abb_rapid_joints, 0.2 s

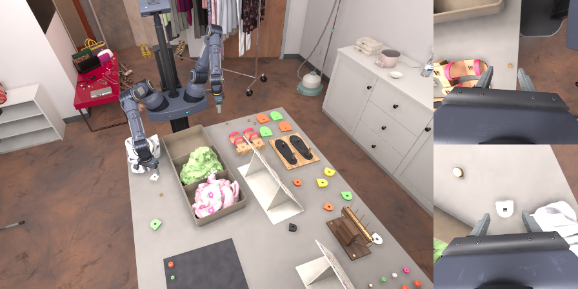R joints 6 63 -2 51 -20 65 39, 643 -276 67, 0 0 -100, -62 -79 0, 71. L joints 9 10 9 122 -28 52 -78, 351 250 183, 0 0 -100, -99 11 0, 55. Torso joints 558. Base. Camera 1688 -116 1241, -68 17 -71, 30 95 -7
T_ROB_R: MoveAbsJ [6.0,62.8,-2.1,51.2,-20.0,64.9,39.5], vmax, fine, tool0;
T_ROB_R: g_MoveTo 71.0;
T_ROB_L: MoveAbsJ [9.4,9.5,9.5,121.9,-28.1,52.2,-78.4], vmax, fine, tool0;
T_ROB_L: g_MoveTo 55.3;
Set_torso [557.9];
Set_base [0.0,0.0,0.0];

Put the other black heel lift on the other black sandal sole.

T_ROB_R: MoveAbsJ [6.6,64.7,-2.4,52.2,-20.0,61.2,40.2], vmax, fine, tool0;
Set_base [0.0,-0.1,0.0];
